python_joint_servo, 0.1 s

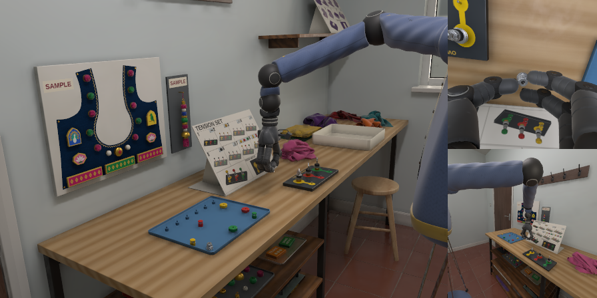R joints 103 44 -120 99 -68 6 48, 780 -329 94, 0 0 -100, -9 100 0, 7, tips 0 -17 159, 15 16 161, -15 7 159. Torso joints 730. Camera 3 915 581, 61 -75 -26, -78 -62 -4
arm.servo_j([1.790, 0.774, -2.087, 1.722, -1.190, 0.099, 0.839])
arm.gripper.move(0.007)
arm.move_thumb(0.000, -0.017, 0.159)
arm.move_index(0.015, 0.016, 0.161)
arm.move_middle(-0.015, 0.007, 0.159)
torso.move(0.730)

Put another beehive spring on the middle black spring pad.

arm.servo_j([1.808, 0.846, -2.108, 1.723, -1.203, 0.097, 0.783])
arm.gripper.move(0.000)
arm.move_thumb(0.000, -0.015, 0.157)
arm.move_index(0.015, 0.013, 0.159)
arm.move_middle(-0.015, 0.008, 0.159)
torso.move(0.729)
